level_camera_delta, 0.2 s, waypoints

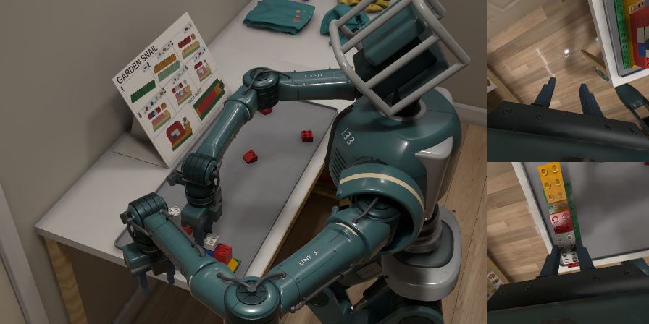R -99 1092 1005, 0 100 1, 42 0 91, 30. L -184 1046 830, -1 100 0, 89 1 46, 46. Base. Camera 1188, 0 65 76, 100 1 0

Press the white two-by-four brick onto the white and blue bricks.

R500513501500500499488 L498501500500500500500
